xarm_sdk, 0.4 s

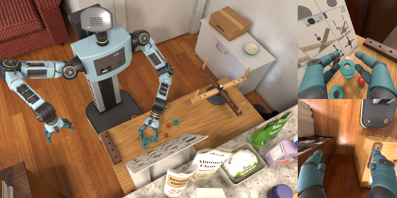R 322 -427 931, 0 0 -100, 0 100 0, 112, tips 19 -66 131, 19 66 131, -19 66 131, -19 -66 131. L 551 -39 788, 43 -71 -56, -85 -52 0, 34, tips 19 25 131, 19 -25 131, -19 -27 132, -19 27 132. Base. Camera 1011 -355 2087, -44 31 -84, 56 83 2
right.set_servo_cartesian([322.3, -427.0, 931.1, 179.9, -0.1, 180.0])
right.set_gripper_position(850)
right.move_thumb(18.6, -65.9, 131.2)
right.move_index(18.6, 65.7, 131.2)
right.move_middle(-18.6, 65.7, 131.2)
right.move_ring(-18.6, -65.7, 131.2)
left.set_servo_cartesian([551.2, -39.3, 787.9, 179.9, -56.1, -58.3])
left.set_gripper_position(257)
left.move_thumb(18.7, 24.9, 130.9)
left.move_index(18.6, -25.0, 131.1)
left.move_middle(-18.6, -26.8, 131.6)
left.move_ring(-18.6, 27.0, 131.6)
base.move(0.0, 0.0, 0.0)

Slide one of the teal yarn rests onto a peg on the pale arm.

right.set_servo_cartesian([322.4, -427.1, 930.9, 180.0, -0.1, 180.0])
left.set_servo_cartesian([579.0, 59.7, 839.2, 179.9, -56.1, -39.5])
left.set_gripper_position(259)
left.move_thumb(18.7, 25.8, 131.2)
left.move_index(18.6, -25.5, 130.8)
left.move_middle(-18.6, -21.7, 130.7)
left.move_ring(-18.6, 22.0, 130.8)
base.move(0.0, -0.1, 0.0)
